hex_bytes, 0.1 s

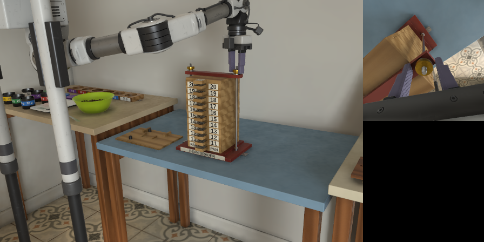R 190 209 1251, -1 100 -2, 49 -1 -87, 42. Base. Camera 535, -1 30 95, 100 4 0

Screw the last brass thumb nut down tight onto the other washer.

8008008008018017F0FB3800800800
